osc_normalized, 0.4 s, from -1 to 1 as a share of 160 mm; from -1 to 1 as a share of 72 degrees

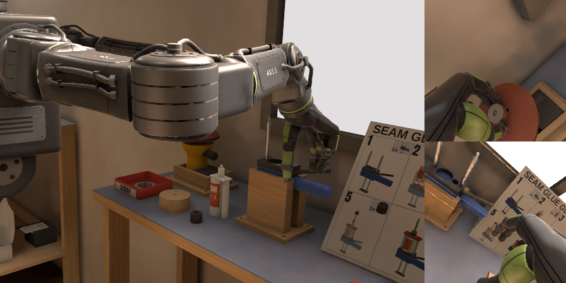R 458 -387 206, 1 0 -100, 99 12 1, 70, tips 15 4 125, 24 89 125, 6 90 126, -10 40 66, -22 39 60. L 597 152 165, 0 1 -100, -100 5 0, 24, tips 16 -27 124, 23 -66 125, 6 -66 125, -10 -40 59, -21 -40 53. Base. Camera -193 -981 465, 58 78 -24, 81 -59 4

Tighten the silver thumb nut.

[0.000, 0.000, 0.000, 0.000, 0.000, 0.000, -0.47, 0.000, 0.000, 0.000, 0.000, 0.000, 0.000, 0.000, 0.000, 0.000, 0.000, 0.000, 0.000, 0.000, 0.000, 0.000, 0.003, 0.004, 0.000, 0.001, -0.004, -0.480, 0.81, 0.000, 0.000, 0.000, 0.000, 0.000, 0.000, 0.000, 0.000, 0.000, -0.005, -0.004, -0.008, -0.002, -0.007, -0.004, 0.000, 0.000, 0.000]
